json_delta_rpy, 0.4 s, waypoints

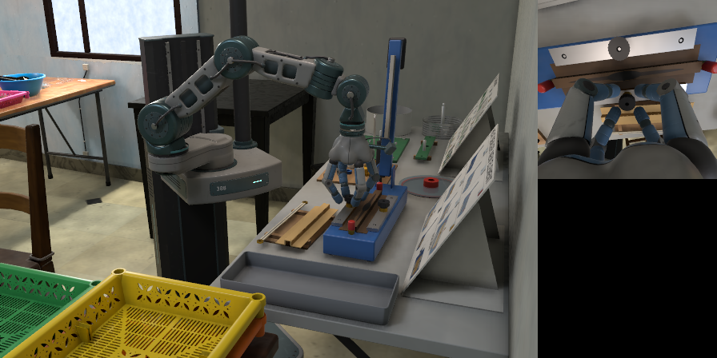R 473 206 94, -1 0 -100, -23 -97 0, 40, tips 0 -29 157, 29 0 157, 0 30 157, -29 0 158. Base. Camera 1571 -578 613, -84 43 -33, 46 89 -2

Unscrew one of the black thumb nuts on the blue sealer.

{"arm": {"position": {"x": -1.0, "y": 0.1, "z": -0.1}, "rotation": {"roll": 0.0, "pitch": 0.0, "yaw": 0.5}, "grip": 0.19, "thumb": {"thumb_x": 0.0, "thumb_y": 4.0, "thumb_z": 0.0}, "index": {"index_x": -5.0, "index_y": 0.0, "index_z": 0.0}, "middle": {"middle_x": 0.0, "middle_y": -5.0, "middle_z": 0.0}, "ring": {"ring_x": 5.0, "ring_y": 0.0, "ring_z": 0.0}}, "base": {"forward": 0.2, "left": 0.0, "turn_left": 0.0}}
